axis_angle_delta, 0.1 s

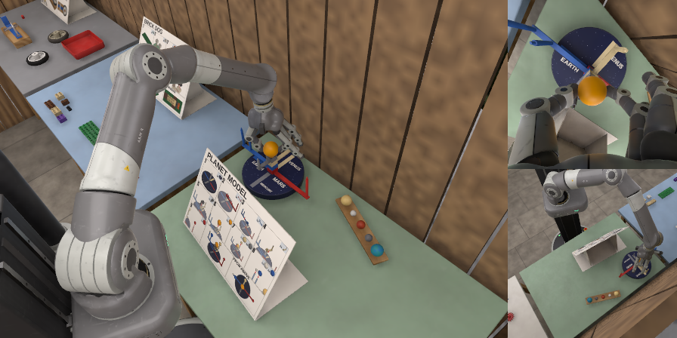R 543 458 908, 5 -3 -100, 86 -50 6, 43, tips 0 -35 175, 30 94 176, 0 32 178, -30 105 172. Base. Camera 266 -456 1881, 15 65 -75, 94 -32 -9

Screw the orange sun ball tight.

position: 0.1 -0.1 -0.1; rotation: 0.00 0.00 -1.00 26.3; gripper: 2.8; thumb: 0.0 1.9 -0.5; index: 0.0 0.0 0.0; middle: 0.0 -2.8 -0.9; ring: 0.0 0.3 -0.2
base: 0.0 0.0 0.0
